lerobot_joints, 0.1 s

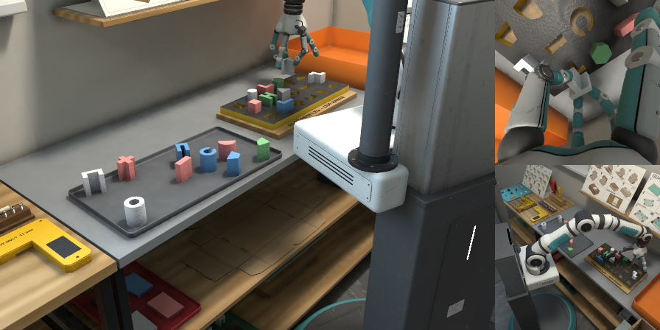R joints 12 46 69 4 65 -35, 713 -122 897, 0 6 -100, 93 36 3, 37, tips 0 -26 146, 106 -34 135, 15 22 147, -15 22 147, -105 -35 135. Torso joints 604. Base. Camera -677 764 1410, 78 -41 -48, -47 -88 -2
{"j1.pos": 12.0, "j2.pos": 46.3, "j3.pos": 69.0, "j4.pos": 4.0, "j5.pos": 65.2, "j6.pos": -35.1, "grip.pos": 23, "thumb_x.pos": 0.0, "thumb_y.pos": -26.1, "thumb_z.pos": 146.3, "index_x.pos": 105.5, "index_y.pos": -34.5, "index_z.pos": 135.5, "middle_x.pos": 15.3, "middle_y.pos": 22.1, "middle_z.pos": 146.7, "ring_x.pos": -14.7, "ring_y.pos": 22.3, "ring_z.pos": 146.5, "little_x.pos": -104.9, "little_y.pos": -34.6, "little_z.pos": 135.3, "t1.pos": 604.3, "forward.pos": 0.0, "left.pos": 0.0, "turn_left.pos": 0.0}

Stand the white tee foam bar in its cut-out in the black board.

{"j1.pos": 14.3, "j2.pos": 47.6, "j3.pos": 69.0, "j4.pos": 10.1, "j5.pos": 64.7, "j6.pos": -39.9, "grip.pos": 21, "thumb_x.pos": 0.0, "thumb_y.pos": -24.6, "thumb_z.pos": 145.9, "index_x.pos": 106.2, "index_y.pos": -34.4, "index_z.pos": 134.9, "middle_x.pos": 13.9, "middle_y.pos": 20.0, "middle_z.pos": 145.8, "ring_x.pos": -14.1, "ring_y.pos": 21.4, "ring_z.pos": 146.2, "little_x.pos": -105.0, "little_y.pos": -34.7, "little_z.pos": 135.2, "t1.pos": 604.3, "forward.pos": 0.1, "left.pos": -0.1, "turn_left.pos": 0.0}
